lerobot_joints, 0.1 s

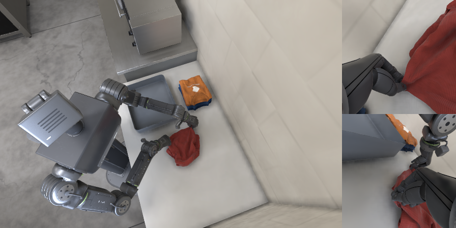R joints 28 6 -86 95 10 -52 28, 289 182 37, 4 8 -100, 43 90 9, 0, tips 13 36 105, 19 41 105, 5 42 105, -10 38 103, -23 40 92. L joints -13 21 6 103 15 -57 12, 417 344 13, -3 -1 -100, -98 -20 3, 0, tips 11 -30 105, 16 -41 105, 3 -41 105, -11 -38 103, -23 -40 92. Torso joints 837. Base. Camera 490 -78 1208, -18 35 -92, 93 35 -5
{"right_j1.pos": 28.4, "right_j2.pos": 6.1, "right_j3.pos": -86.5, "right_j4.pos": 94.7, "right_j5.pos": 10.0, "right_j6.pos": -52.2, "right_j7.pos": 28.2, "right_grip.pos": 0, "right_thumb_x.pos": 13.4, "right_thumb_y.pos": 36.2, "right_thumb_z.pos": 105.2, "right_index_x.pos": 18.8, "right_index_y.pos": 40.5, "right_index_z.pos": 105.0, "right_middle_x.pos": 4.6, "right_middle_y.pos": 41.6, "right_middle_z.pos": 105.3, "right_ring_x.pos": -10.4, "right_ring_y.pos": 38.2, "right_ring_z.pos": 102.5, "right_little_x.pos": -23.1, "right_little_y.pos": 39.6, "right_little_z.pos": 91.7, "left_j1.pos": -13.3, "left_j2.pos": 20.9, "left_j3.pos": 6.2, "left_j4.pos": 103.2, "left_j5.pos": 14.7, "left_j6.pos": -56.6, "left_j7.pos": 12.5, "left_grip.pos": 0, "left_thumb_x.pos": 10.9, "left_thumb_y.pos": -29.7, "left_thumb_z.pos": 104.8, "left_index_x.pos": 16.2, "left_index_y.pos": -41.5, "left_index_z.pos": 105.2, "left_middle_x.pos": 3.0, "left_middle_y.pos": -41.4, "left_middle_z.pos": 104.9, "left_ring_x.pos": -10.7, "left_ring_y.pos": -38.4, "left_ring_z.pos": 102.5, "left_little_x.pos": -23.5, "left_little_y.pos": -40.1, "left_little_z.pos": 91.6, "t1.pos": 837.4, "forward.pos": 0.0, "left.pos": 0.0, "turn_left.pos": 0.0}

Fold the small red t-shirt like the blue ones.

{"right_j1.pos": 28.5, "right_j2.pos": 6.3, "right_j3.pos": -86.4, "right_j4.pos": 95.5, "right_j5.pos": 10.2, "right_j6.pos": -52.7, "right_j7.pos": 28.2, "right_grip.pos": 0, "right_thumb_x.pos": 15.6, "right_thumb_y.pos": 61.5, "right_thumb_z.pos": 93.0, "right_index_x.pos": 16.0, "right_index_y.pos": 26.5, "right_index_z.pos": 98.0, "right_middle_x.pos": 3.9, "right_middle_y.pos": 34.9, "right_middle_z.pos": 101.8, "right_ring_x.pos": -10.4, "right_ring_y.pos": 38.2, "right_ring_z.pos": 102.6, "right_little_x.pos": -23.1, "right_little_y.pos": 39.6, "right_little_z.pos": 91.7, "left_j1.pos": -13.6, "left_j2.pos": 21.1, "left_j3.pos": 6.2, "left_j4.pos": 104.3, "left_j5.pos": 14.7, "left_j6.pos": -56.9, "left_j7.pos": 12.3, "left_grip.pos": 0, "left_thumb_x.pos": 14.8, "left_thumb_y.pos": -55.0, "left_thumb_z.pos": 93.9, "left_index_x.pos": 15.6, "left_index_y.pos": -28.2, "left_index_z.pos": 98.9, "left_middle_x.pos": 4.1, "left_middle_y.pos": -36.3, "left_middle_z.pos": 102.3, "left_ring_x.pos": -10.6, "left_ring_y.pos": -38.8, "left_ring_z.pos": 102.4, "left_little_x.pos": -23.4, "left_little_y.pos": -40.1, "left_little_z.pos": 91.6, "t1.pos": 837.1, "forward.pos": 0.0, "left.pos": -0.2, "turn_left.pos": 0.0}
